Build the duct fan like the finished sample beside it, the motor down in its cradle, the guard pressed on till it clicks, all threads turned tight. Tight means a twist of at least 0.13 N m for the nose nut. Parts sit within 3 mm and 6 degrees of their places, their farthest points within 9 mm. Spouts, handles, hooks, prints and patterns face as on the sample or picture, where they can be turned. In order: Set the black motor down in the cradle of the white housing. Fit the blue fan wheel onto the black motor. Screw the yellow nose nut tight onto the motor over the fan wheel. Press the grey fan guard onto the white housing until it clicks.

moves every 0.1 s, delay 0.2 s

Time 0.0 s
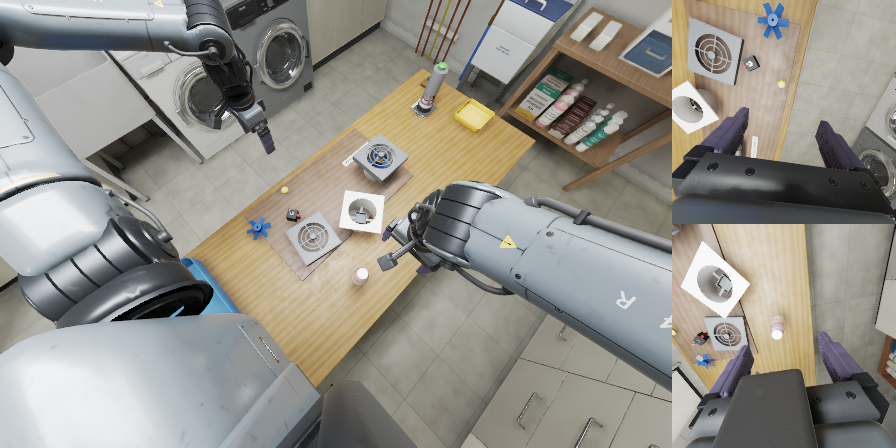C570 R539631281500600500569500428094e558511225 L443635366500600500431500572094e387538327

hold
B498497495
B493490483
B486480468
B480472453
B475465442
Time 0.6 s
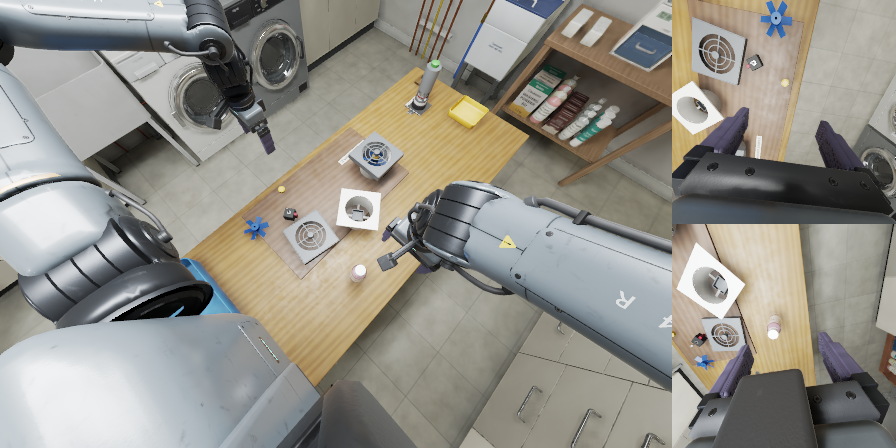C570 R542628275500600500567500426094e559508219 L449632363500600500433500574094e392535326

B472461435
B470460433
B471462435
B474466441
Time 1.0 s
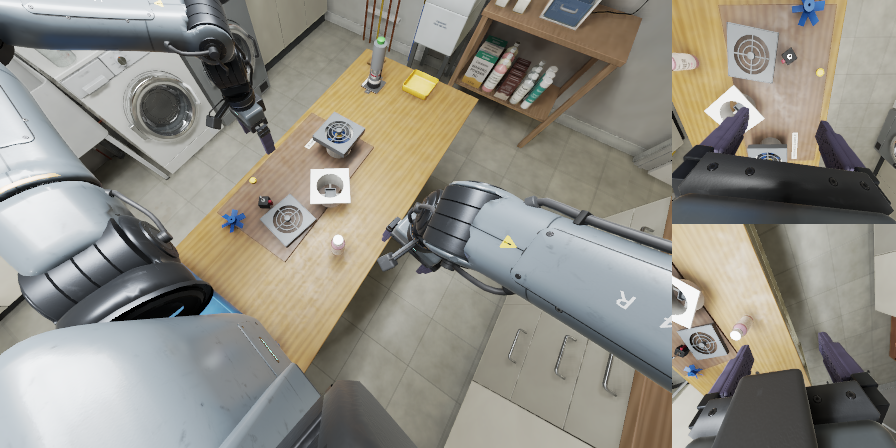C570 R543629270500600500566500425094e559509213 L452634359500600500434500575094e394536322

B479471451
B485479465
B492488480
hold
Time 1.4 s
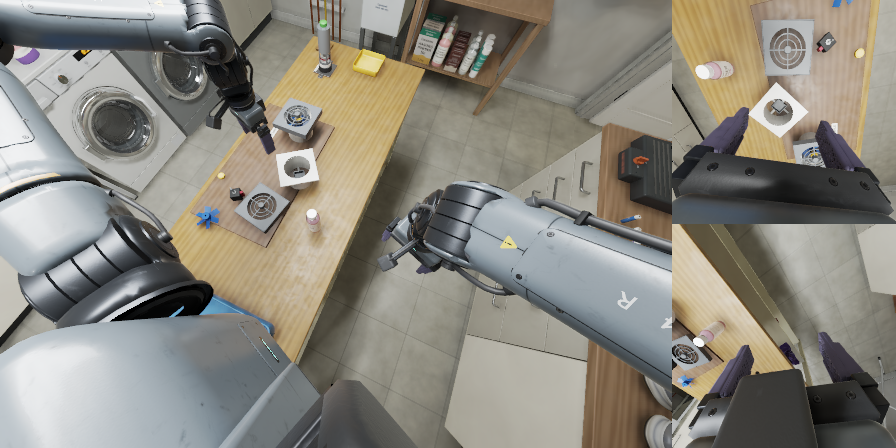C570 R537631276500600500569500428094e555511220 L442636361500600500431500572094e386538323

hold
hold
hold
hold
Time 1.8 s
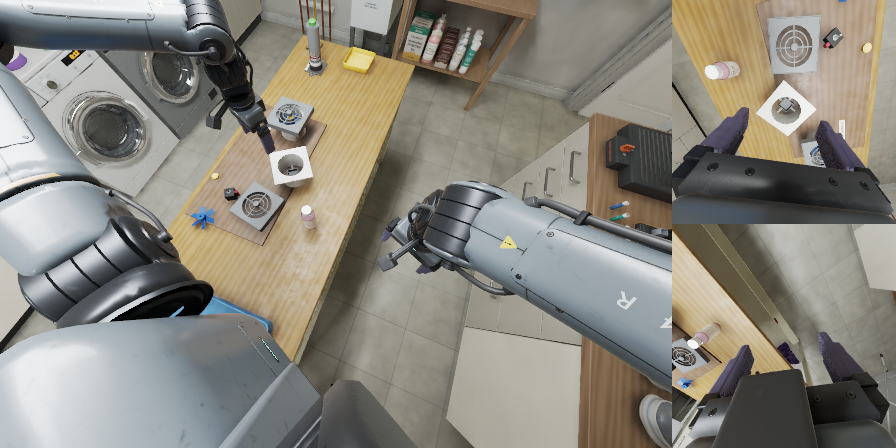C571 R538629277500600500570500428094e558509221 L443634362500600500430500572094e387537322

hold
L494500499500501500460
L486501498500502500460
L474504497500504500460
L463507496500507500500
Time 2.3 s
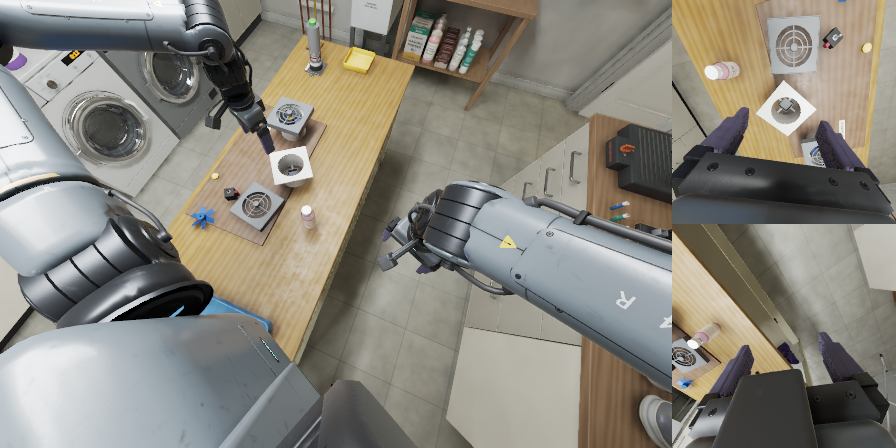C571 R538629277500600500570500428094e558509221 L440634361500600500431500573093e385537321

L455512495500509500472e486482478
L452518494500511500500
L453524494500512500500
L457529494500513500500
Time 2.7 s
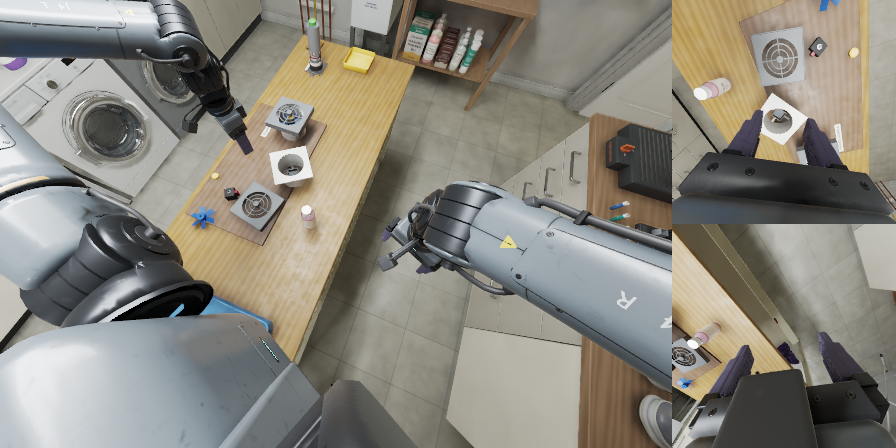C571 R539629277500600500570500428094e558509221 L424638360500600500440500580051e379531312

L461533495500513501500
L464537496500513501500
L469542496500513500500
L473545496501513500500
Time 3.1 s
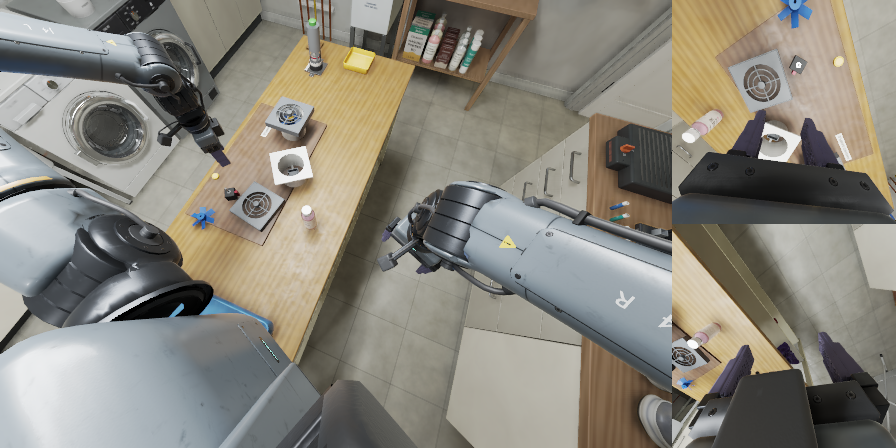C571 R539630277500600500570500428094e558509221 L404654357500600499459500591051e377532311

L478548497501512500500
L483548498500510500500
L488546498500508500500
L491541499501505500500
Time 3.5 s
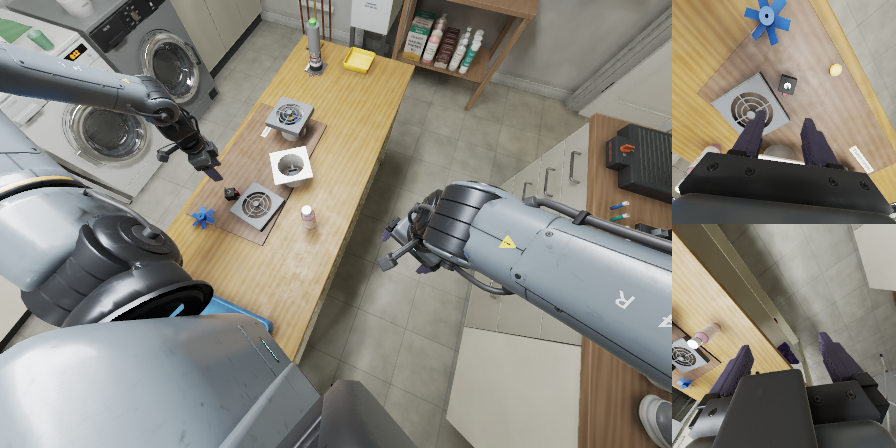C571 R538630277500600500570500428094e558509221 L395673356500600500475500597051e376544316

L494529499501502500500
L497517500500501501500
L499508501
hold
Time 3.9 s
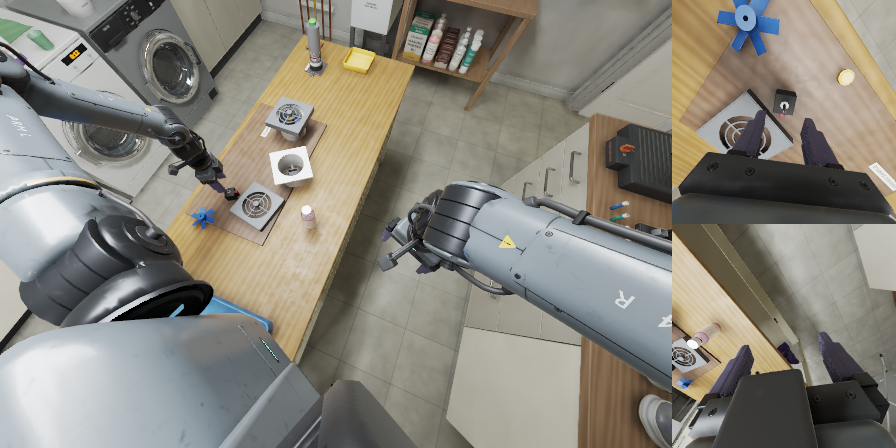C571 R538630277500600500570500428094e558509221 L391688355500600500481500598051e377554319

hold
L500499500
hold
hold
L500504500
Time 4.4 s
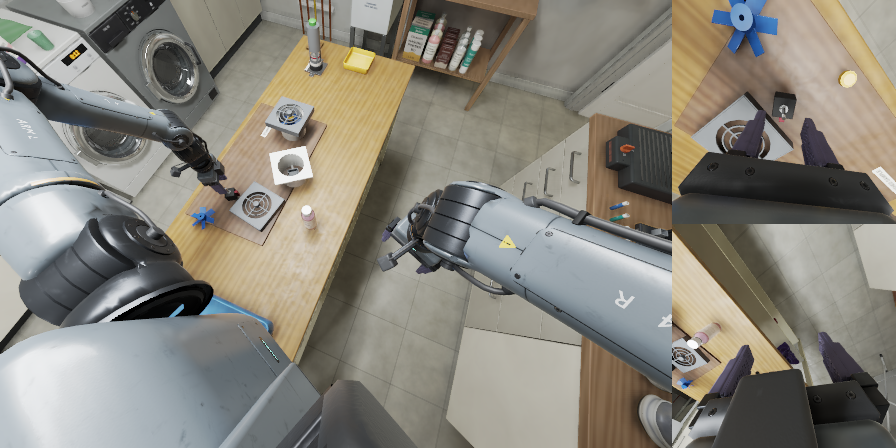C571 R538630277500600500570500428094e558509221 L391689355500600500482500598051e377555319

L500509500
L500517499500499499500
L500523499
L499526499500499500500
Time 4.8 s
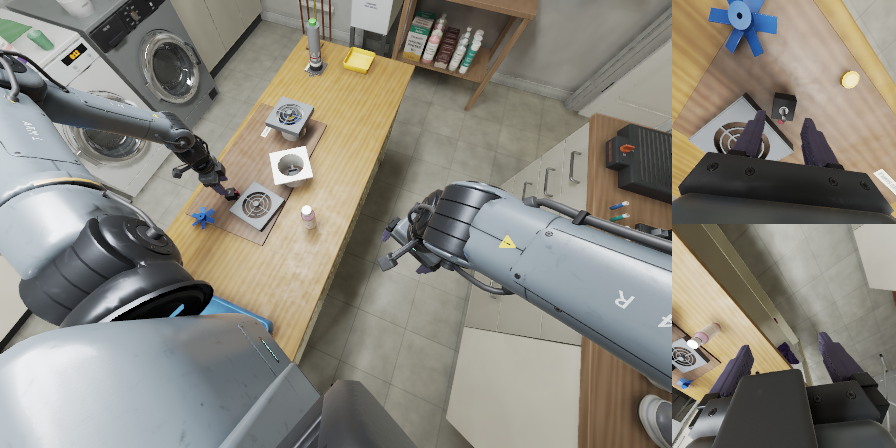C571 R538630277500600500570500428094e558509221 L391693355500600500481500598051e377559320

L500525500
L500519500
L500511500500500500460
L500506500500500500460
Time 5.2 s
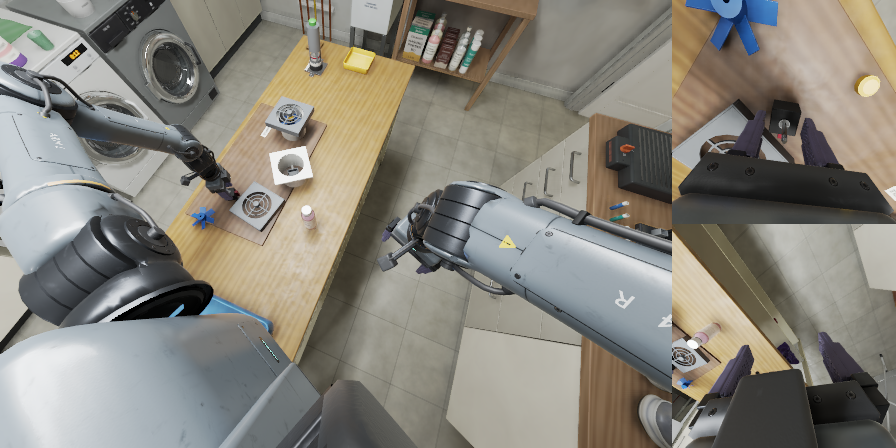C571 R539630277500600500570500428094e558509221 L391704355500600500480500598051e378568321

L500503501501500500460
hold
L500500500500500500460
L500500500500500500490
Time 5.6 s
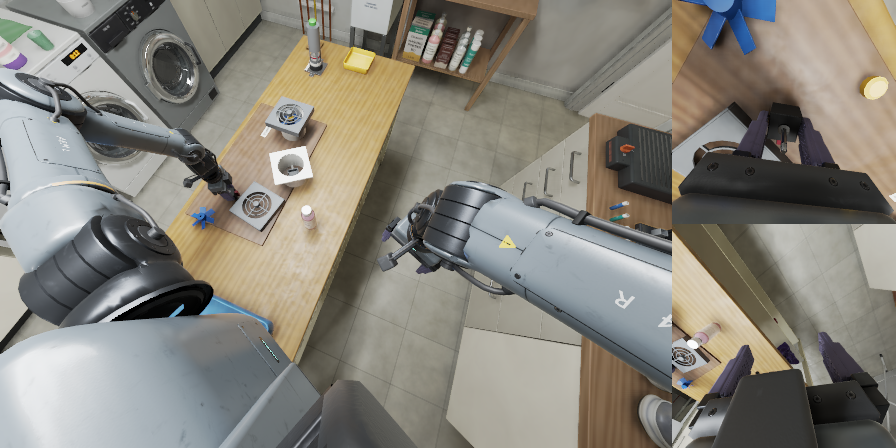C571 R538630277500600500570500428094e558509221 L391706355500600500480500598038e378570321

L500500500500500500490
L500500500500500500490
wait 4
L500494500
L500486500
L500473501500503500500
L503463502500508500500
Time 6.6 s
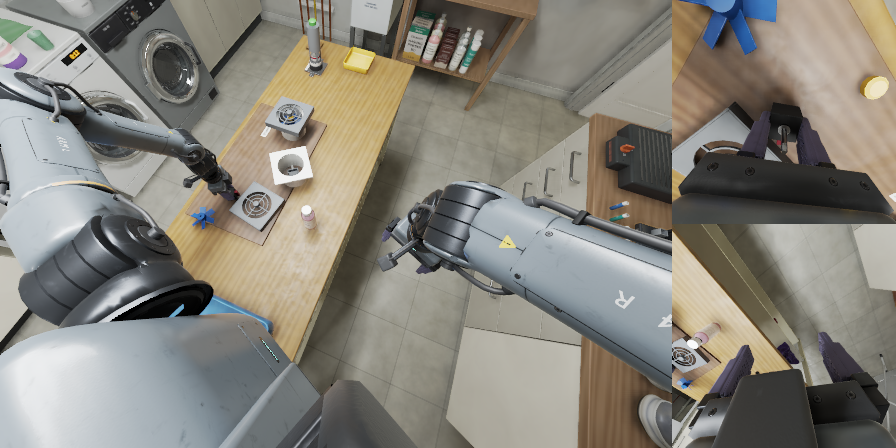C571 R539630277500600500570500428094e558509221 L391704355500600500480500598038e377567321

L512461506500522500500
L521465508499537500500
L526472510500544501500
L527478511500546500500
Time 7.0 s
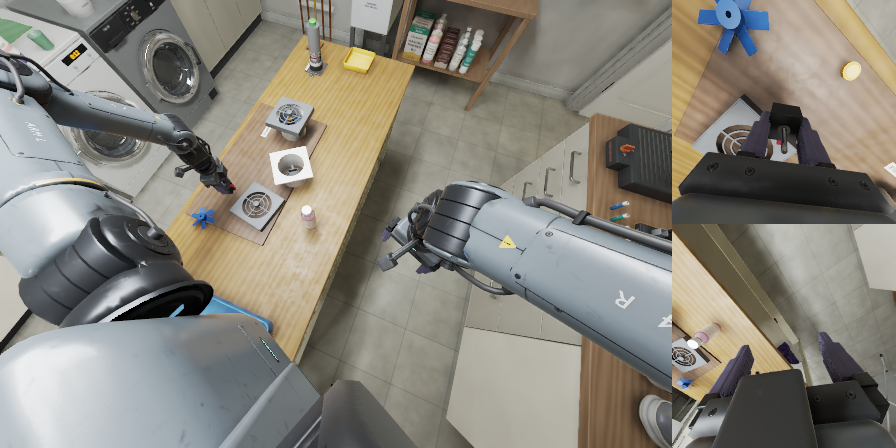C571 R539630277500600500570500428094e558509221 L396687357500600500513500599038e377555320

L528484511500547500500
L528488512500546500500
L528490511500546500500
L528492511500547500500
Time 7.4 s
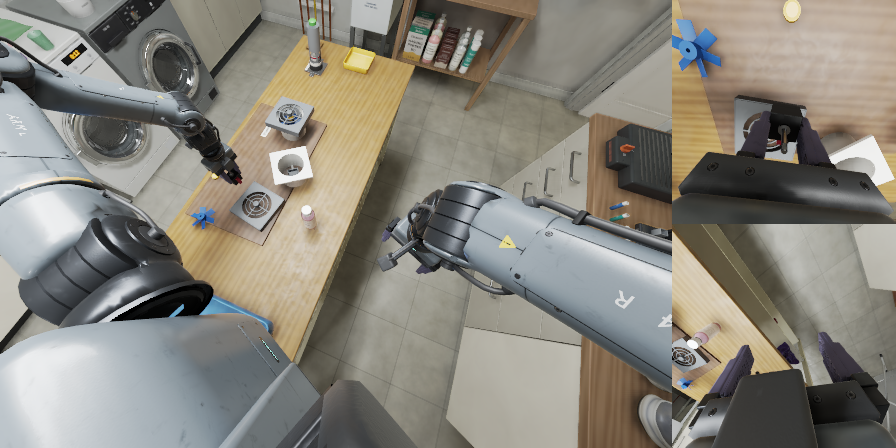C571 R538630277500600500570500428094e558509221 L408679362500600500575500567038e378555321

L528494511500546500500
L528495512500546500500
L528496512500546500500
L529498512500546500500
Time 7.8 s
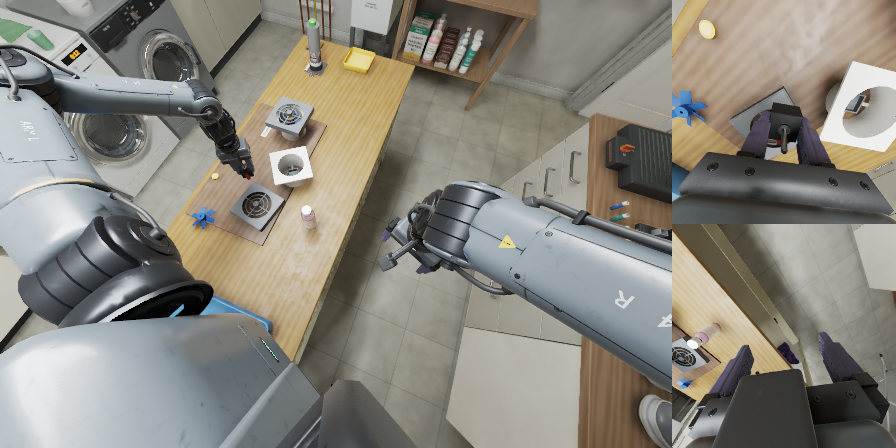C571 R539630277500600500570500428094e558509221 L419677366500600500599500511038e380564323

L531499512500547500500
L532500512500547500500
L533502513500546500500
L535504514500545500500
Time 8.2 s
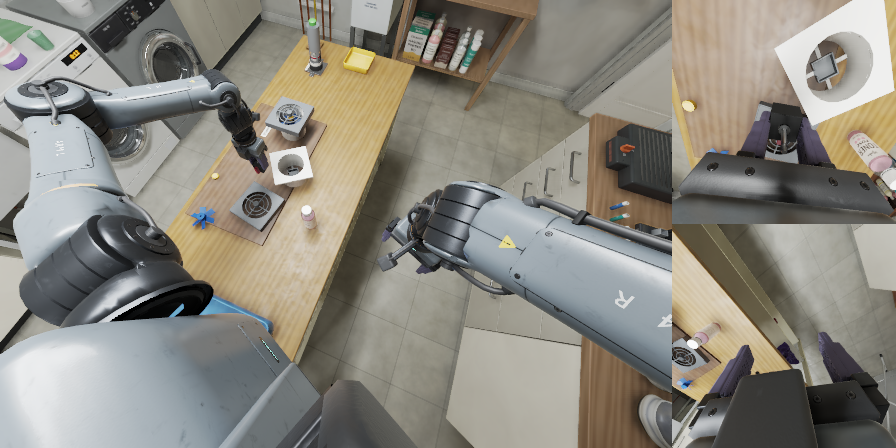C571 R538630277500600500570500428094e558509221 L432676371500600500582500443038e385582325

L537507514500539500500e533520514
L535510514500530500500e533509515
L525509511501517500500e525504511
L514507507e514501506
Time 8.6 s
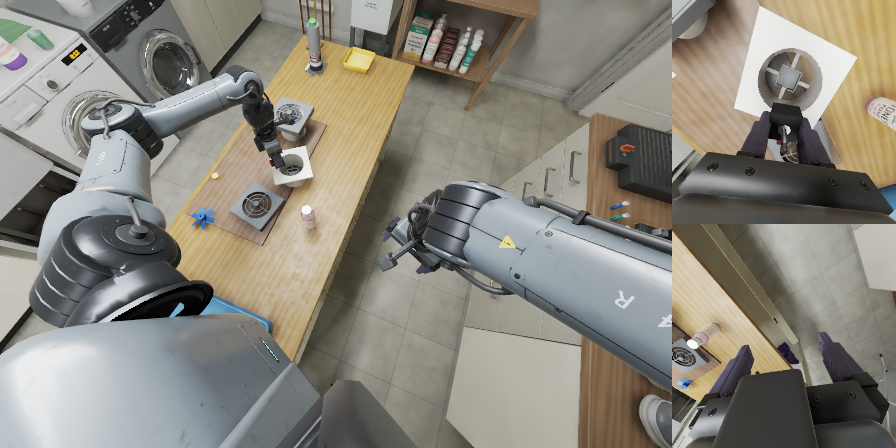C571 R539630277500600500570500428094e558509221 L450680378499600499529499404038e399592331

L505505503e506500503
L502501501
hold
hold
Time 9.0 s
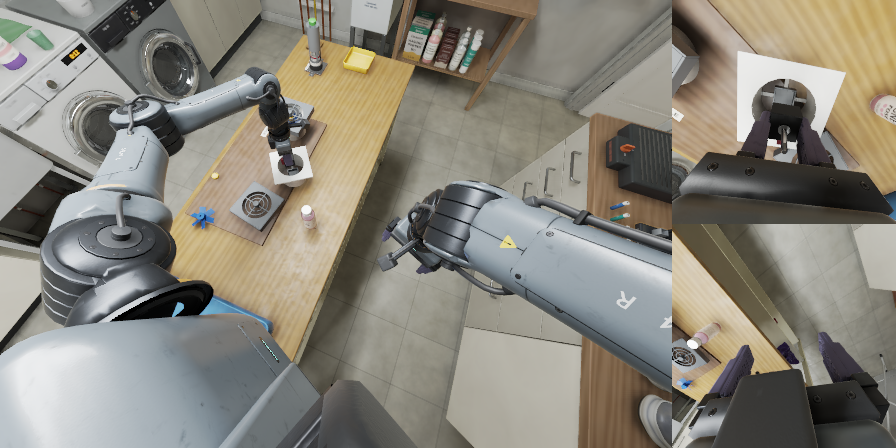C570 R539630278500600500570500428094e558509222 L454682381499600500524500403038e404592334

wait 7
L499499501
hold
hold
hold
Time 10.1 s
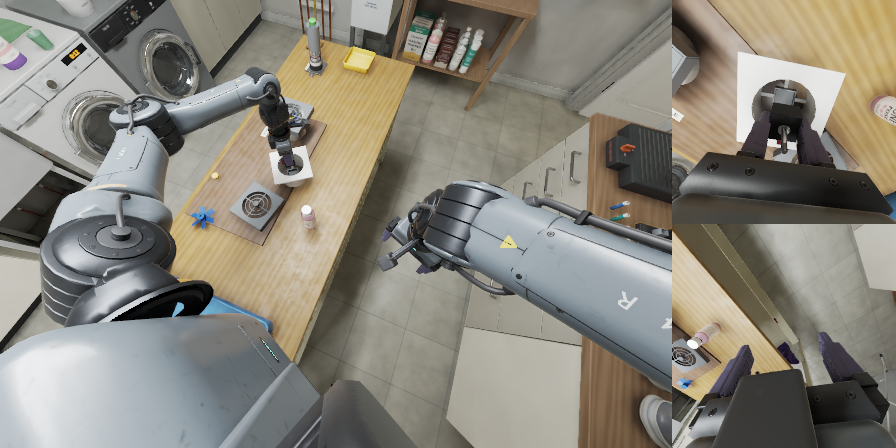C570 R539630278500600500570500428094e558509222 L454682381499600500524500403038e404592334

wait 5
L501504500
L501510500
L500519500
L500525501
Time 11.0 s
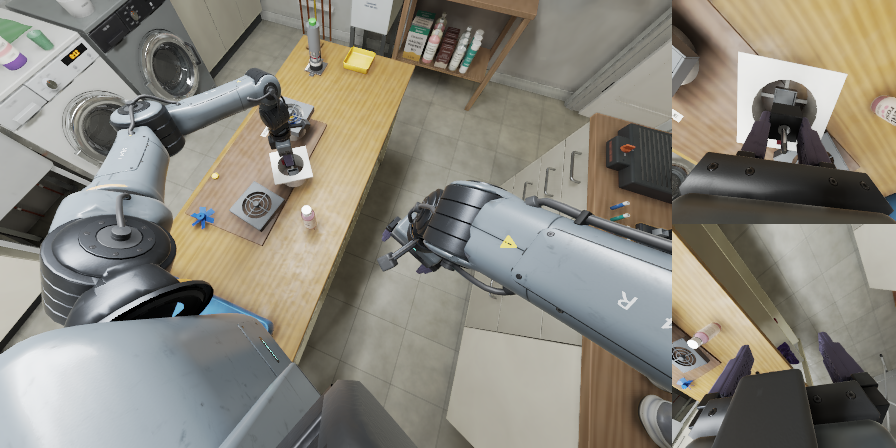C570 R539630278500600500570500428094e558509222 L454684381500600500524500403038e405593334

L500528500499500500500
L500528500
L500522500
L500515500
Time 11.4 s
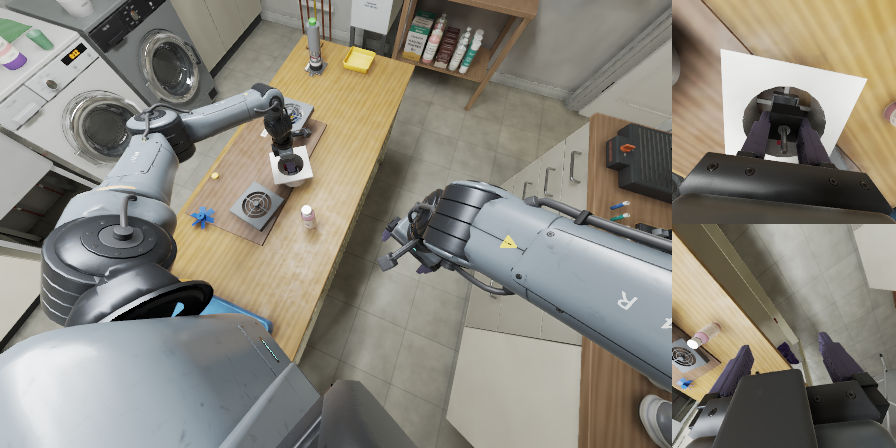C570 R539629278500600500570500428094e558509222 L454696381500600499524499403038e409599333

L499509501
L499506500
L500503500
hold
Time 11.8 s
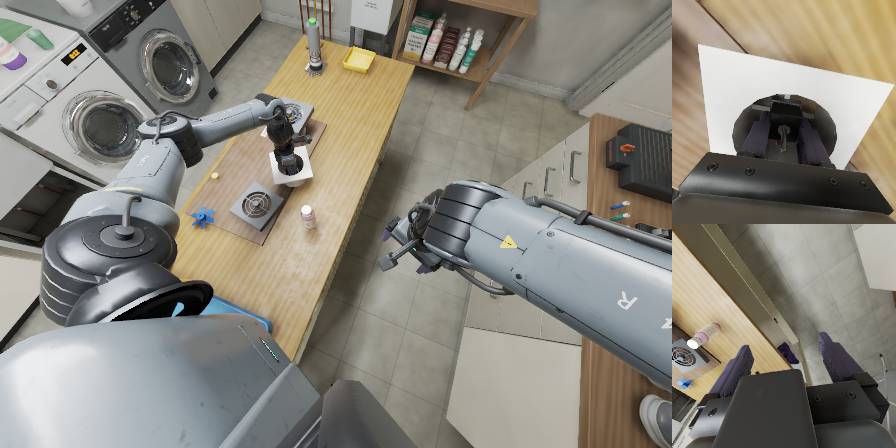C570 R539629278500600500570500428094e558509222 L454701381500600499524499403038e410601333

hold
hold
L500502500
L500505500
L500506500
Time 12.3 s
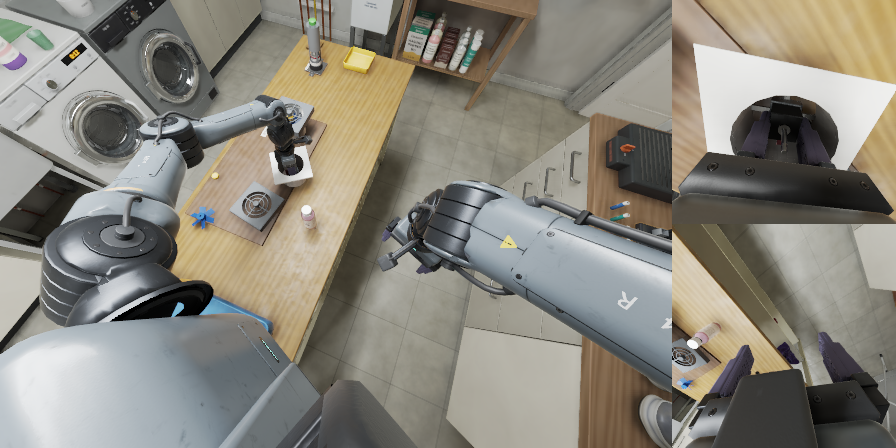C570 R539630278500600500570500428094e558509222 L454703381499600499524499403038e411601333

L500505500500500500510
L500503501
hold
hold
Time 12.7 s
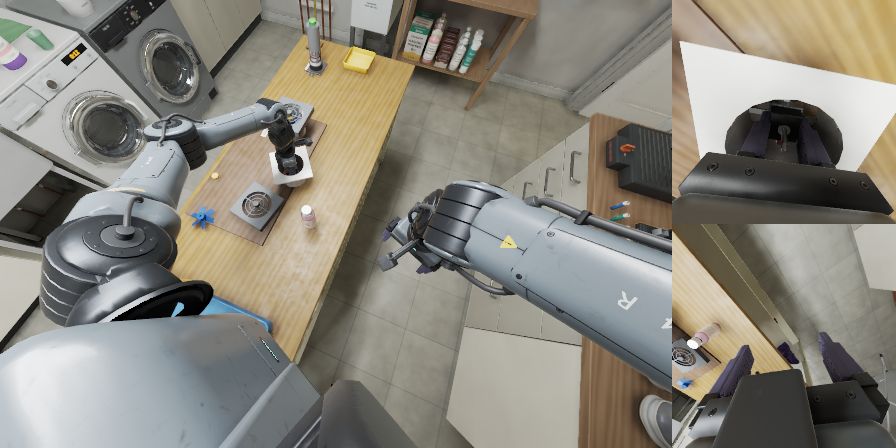C570 R539629278500600500570500428094e558509222 L454704381499600499524499403038e412602332

hold
hold
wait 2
L500494500
L500486500
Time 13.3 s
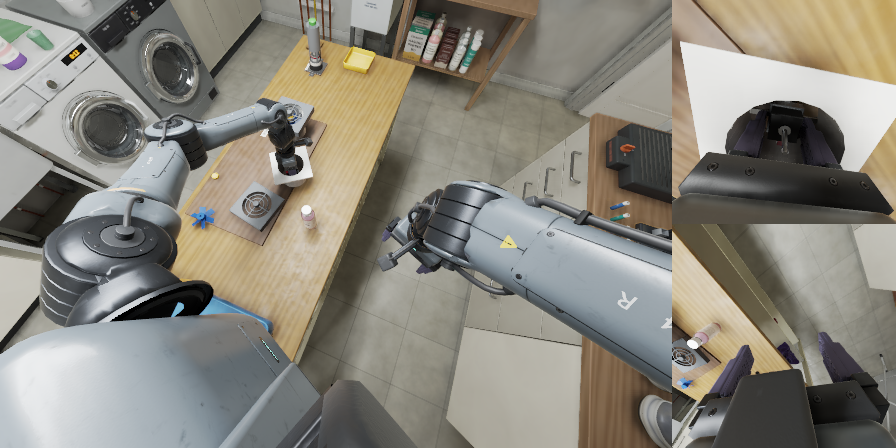C570 R539630278500600500570500428094e558509222 L454705381499600499524499403048e412602332

L500475501
L499467499
L493463496
L486464492500499500500
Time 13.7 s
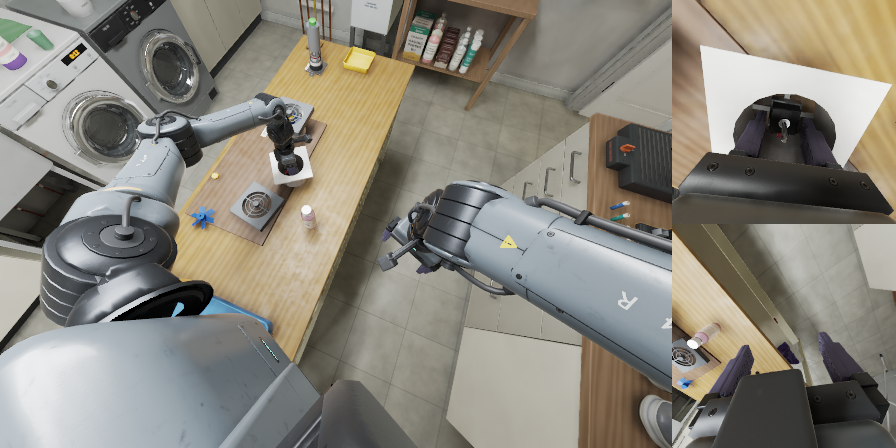C570 R539629278500600500570500428094e558509222 L454695381499600499524499403048e408598333

L474472485500498500500
L463481479500497500500
L457488476500497500500
L457492475499497500500
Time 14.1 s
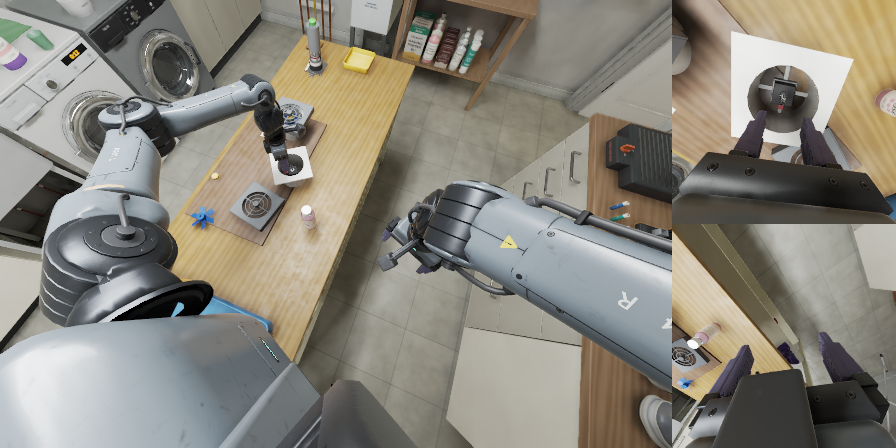C570 R539630278500600500570500428094e558509222 L443682375499600500527500404048e393586330

L456496474499496500500
L456499474500496500500
L455502475500496499500
L456503475500496499500
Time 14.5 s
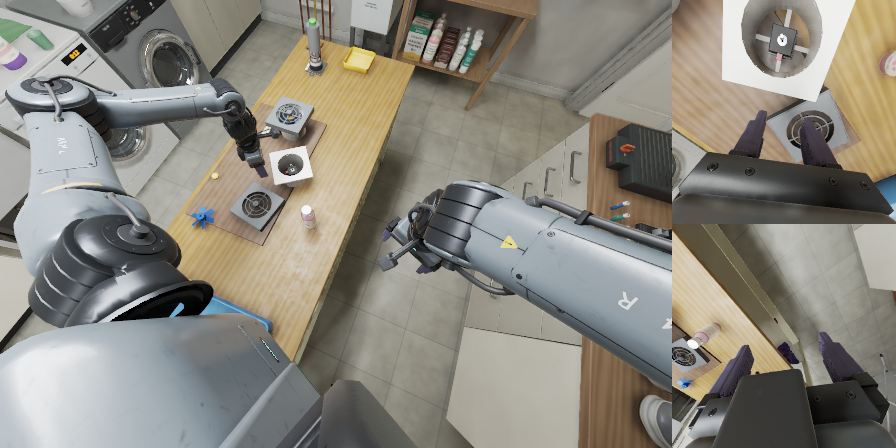C570 R539629278500600500570500428094e558509222 L426680365499600500532500405048e380567324

L456504475500496500500
L456506475500495500500
L456508475500496499500
L456510475500496500500
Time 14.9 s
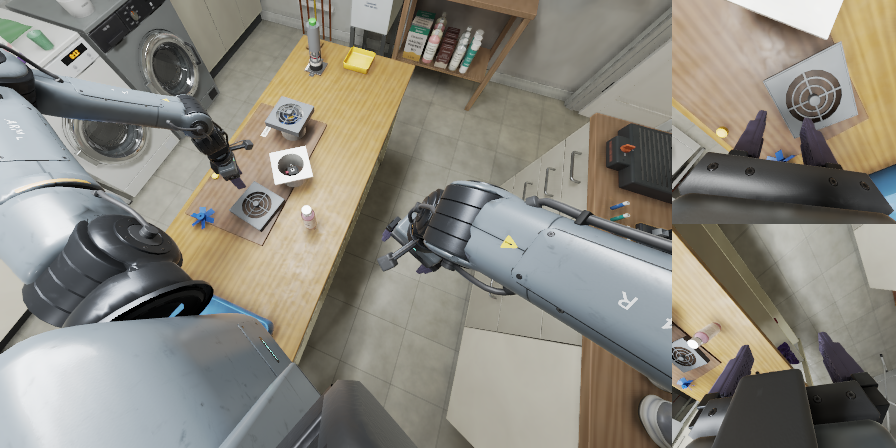C570 R539630278500600500570500428094e558509222 L407681354499600500538500407048e376551319

L457512475500496500500
L458514476500496500500
L458517476500497500500
L460519477500498500500
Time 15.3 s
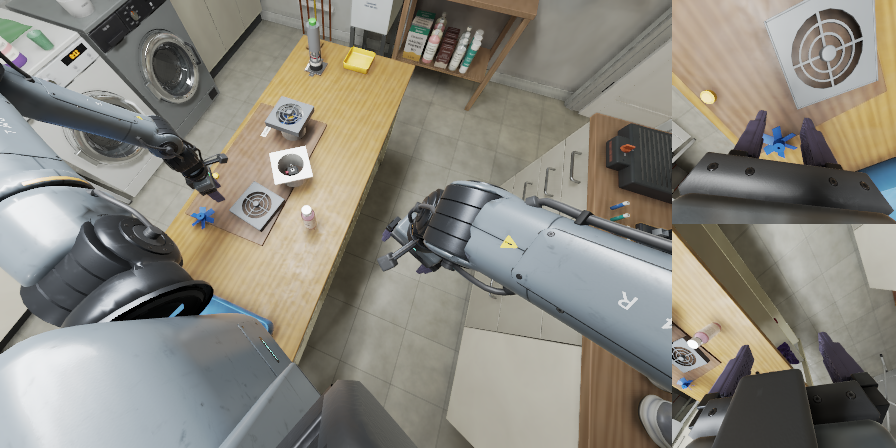C570 R539629278500600500570500428094e558509222 L387686343500600500544500410048e376546317

L464522480500498500500
L471522484
L481518489
L490513494
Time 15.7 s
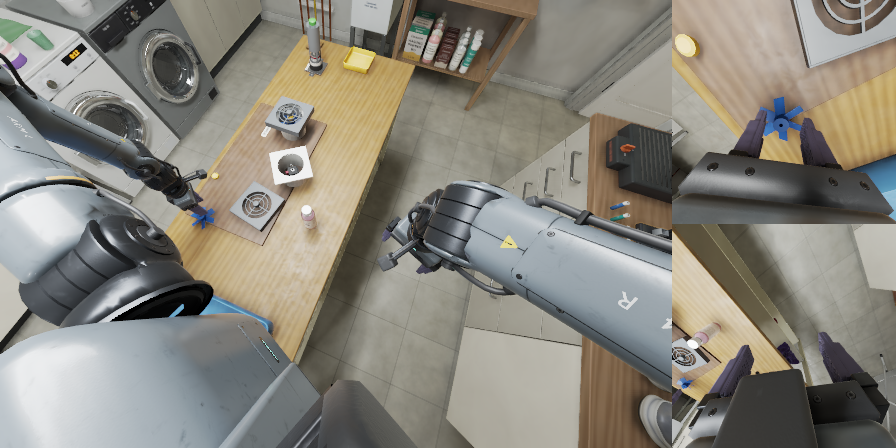C570 R539629278500600500570500428094e558509222 L369696333500600500547500412048e375552318

hold
L499502499
hold
L500500500
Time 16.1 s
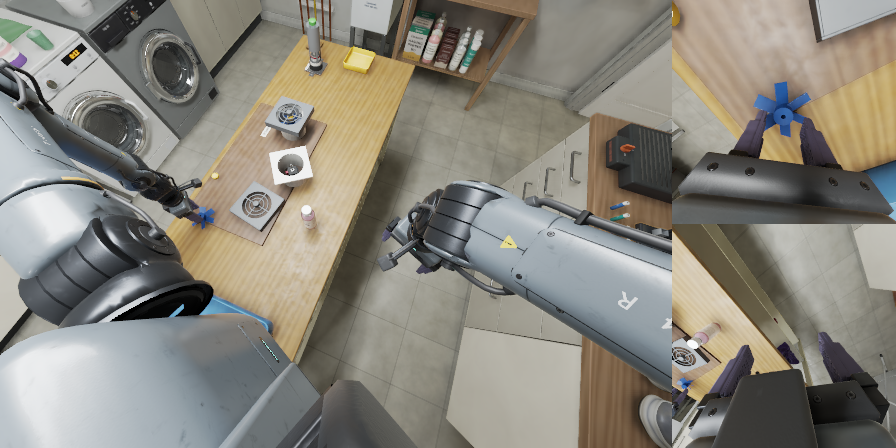C570 R539629278500600500570500428094e558509222 L366700331500600500547500412048e375555319

hold
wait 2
L500506500
L500512501
L500514501
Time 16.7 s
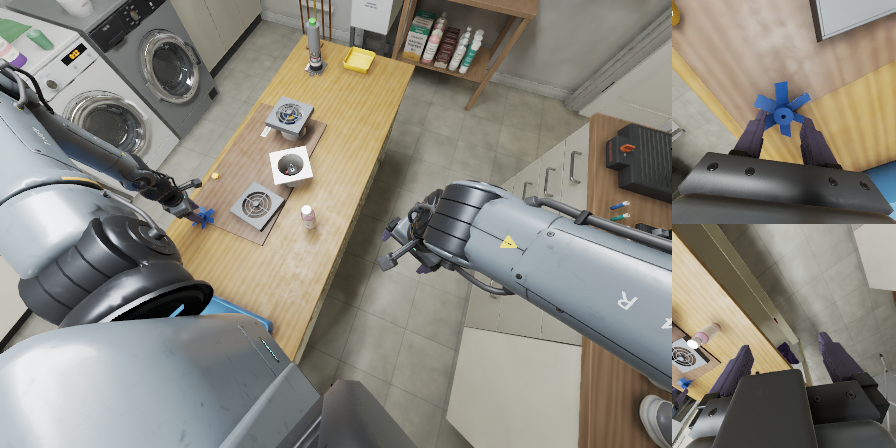C570 R539629278500600500570500428094e558509222 L366700331500600500547500412048e375556319

L500512501500500500460
L500508500500500500460
L500504500500500500460
L499502500500499500460
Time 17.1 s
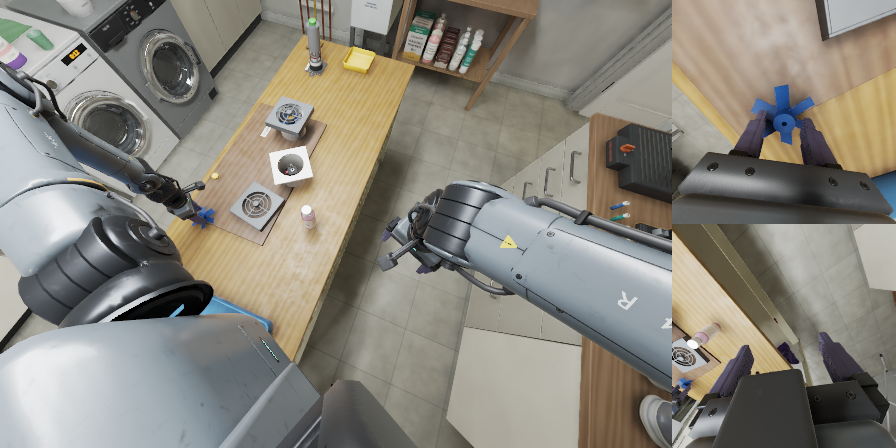C570 R539629278500600500570500428094e558509222 L367706332500600500547500412044e375562319

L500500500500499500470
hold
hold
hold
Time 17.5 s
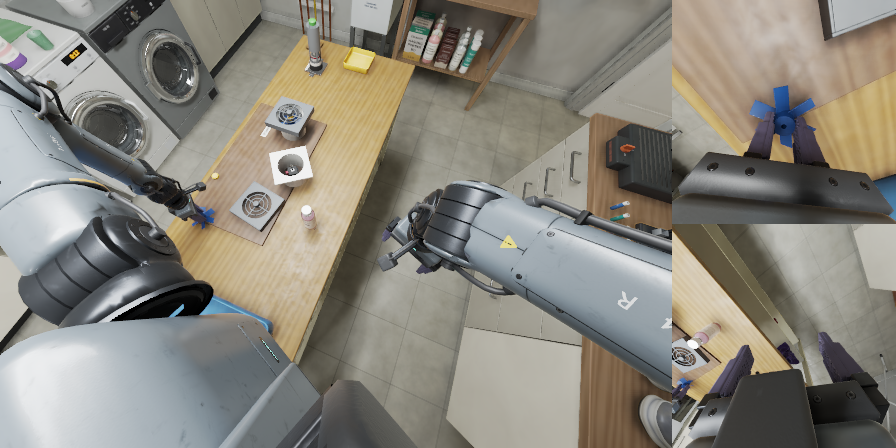C570 R539630278500600500570500428094e558509222 L366706332500600500547500412029e375562319

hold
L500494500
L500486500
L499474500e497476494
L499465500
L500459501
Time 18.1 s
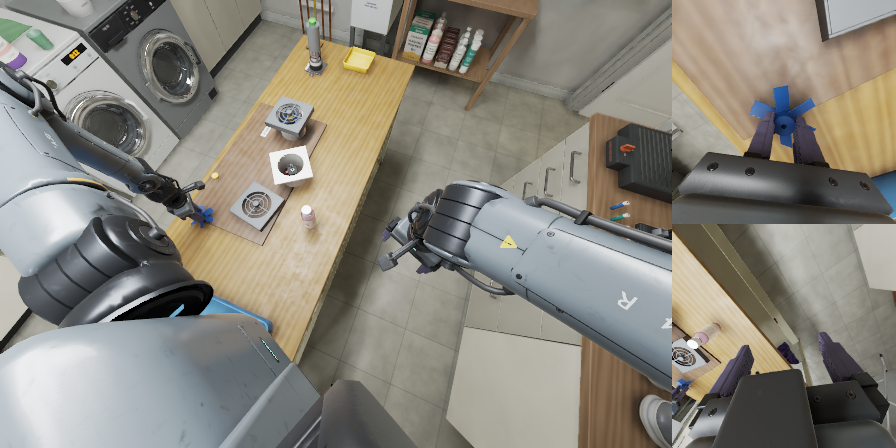C570 R539629278500600500570500428094e558509222 L366702332500600500547500412029e375556318

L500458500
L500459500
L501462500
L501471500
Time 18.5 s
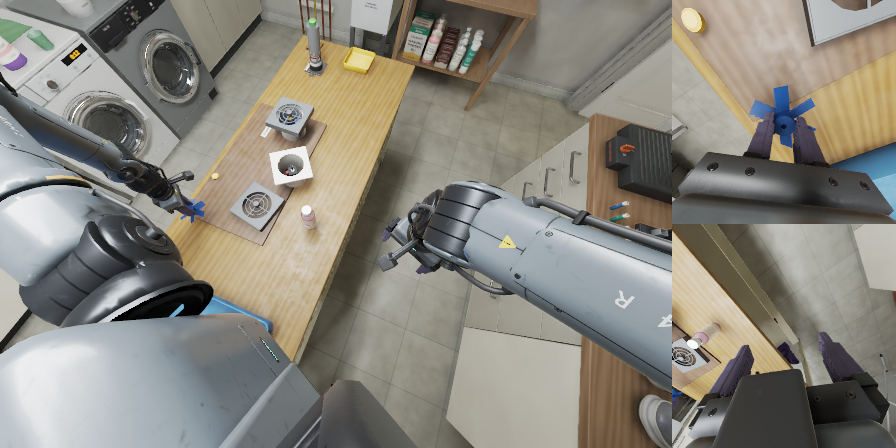C571 R538630277500600500570500428094e558509221 L366684330499600500547500412029e375538312

L500482500
L500492500
hold
hold
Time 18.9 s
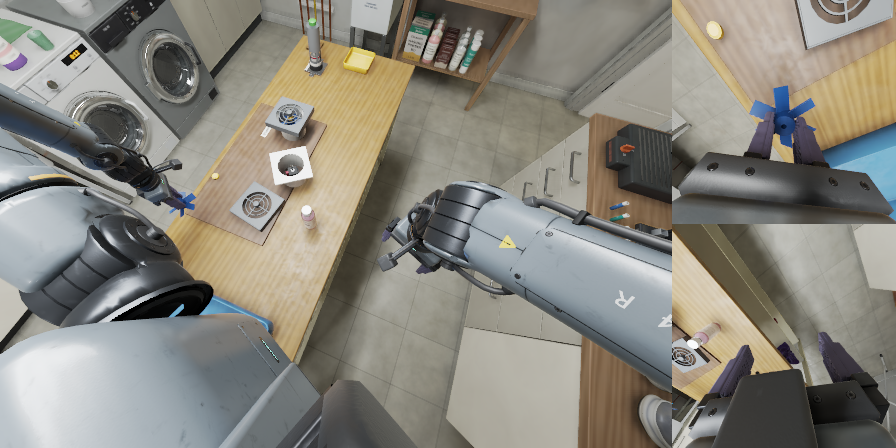C571 R538630277500600500570500428094e558509221 L366672330500600500547500412029e377530309

hold
hold
B504500500
B514500500
B528499500
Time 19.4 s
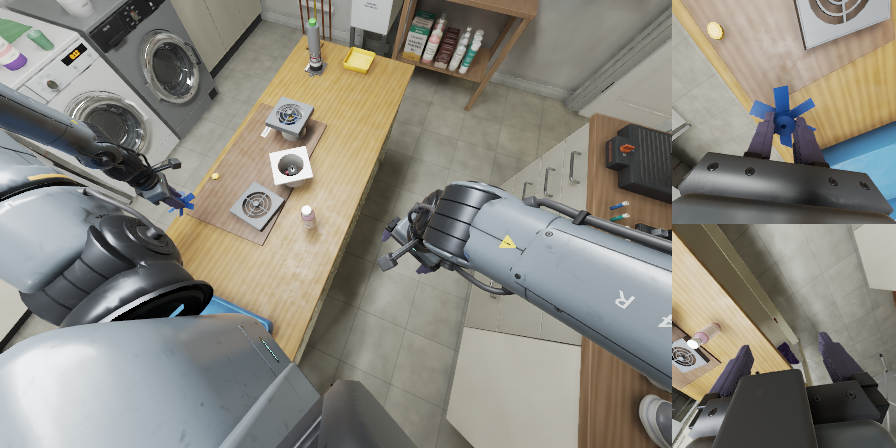C571 R539630277500600500570500428094e558509222 L366673330500600500547500412029e377530310

B541498499
B551498498
B557498498
B559497499
